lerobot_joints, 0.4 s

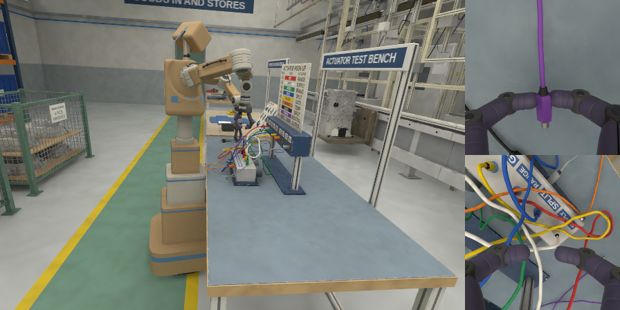R joints 117 50 -117 130 -74 9 43, 306 -310 235, 0 1 -100, -57 82 0, 24, tips 0 -21 130, 0 20 131. L joints 86 3 -128 75 -48 1 -143, 410 117 40, 6 -4 -100, -62 -78 0, 9, tips 0 14 129, 0 -11 127. Torso joints 595. Base. Camera -127 -1668 550, 25 91 -32, 97 -25 5
{"right_j1.pos": 116.9, "right_j2.pos": 49.6, "right_j3.pos": -116.8, "right_j4.pos": 130.0, "right_j5.pos": -74.2, "right_j6.pos": 8.6, "right_j7.pos": 42.8, "right_grip.pos": 19, "right_thumb_x.pos": 0.0, "right_thumb_y.pos": -20.7, "right_thumb_z.pos": 130.1, "right_index_x.pos": 0.0, "right_index_y.pos": 19.9, "right_index_z.pos": 130.7, "left_j1.pos": 85.5, "left_j2.pos": 3.0, "left_j3.pos": -128.0, "left_j4.pos": 75.4, "left_j5.pos": -48.2, "left_j6.pos": 1.3, "left_j7.pos": -142.8, "left_grip.pos": 7, "left_thumb_x.pos": 0.0, "left_thumb_y.pos": 14.4, "left_thumb_z.pos": 129.4, "left_index_x.pos": 0.0, "left_index_y.pos": -11.4, "left_index_z.pos": 127.4, "t1.pos": 594.9, "forward.pos": 0.0, "left.pos": 0.0, "turn_left.pos": 0.0}

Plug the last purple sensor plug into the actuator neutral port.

{"right_j1.pos": 113.6, "right_j2.pos": 32.5, "right_j3.pos": -113.8, "right_j4.pos": 127.3, "right_j5.pos": -69.2, "right_j6.pos": 7.7, "right_j7.pos": 17.8, "right_grip.pos": 19, "right_thumb_x.pos": 0.0, "right_thumb_y.pos": -20.1, "right_thumb_z.pos": 130.1, "right_index_x.pos": 0.0, "right_index_y.pos": 20.1, "right_index_z.pos": 130.6, "left_j1.pos": 93.2, "left_j2.pos": 10.1, "left_j3.pos": -130.0, "left_j4.pos": 76.6, "left_j5.pos": -47.6, "left_j6.pos": 9.4, "left_j7.pos": -154.4, "left_grip.pos": 0, "left_thumb_x.pos": 0.0, "left_thumb_y.pos": -0.7, "left_thumb_z.pos": 120.0, "left_index_x.pos": 0.0, "left_index_y.pos": 8.2, "left_index_z.pos": 116.7, "t1.pos": 595.2, "forward.pos": 0.0, "left.pos": 0.0, "turn_left.pos": 0.0}
